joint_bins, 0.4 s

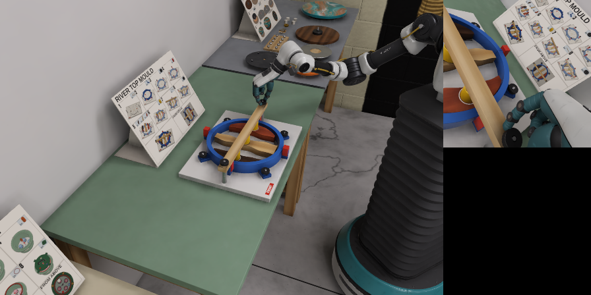R joints 21 39 97 26 -81 22, 519 -470 116, 0 0 -100, 94 -33 0, 3, tips 0 32 124, 30 57 125, 6 45 70, -10 41 62, -22 40 56. Torso joints 371. Base. Camera 1298 706 970, -35 -70 -61, -89 46 -1

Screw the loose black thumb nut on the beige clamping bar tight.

128 128 128 128 128 128 0 132 127 128 126 128 127 128 128 128 128 128 128 128 128 128 128 128 128 128
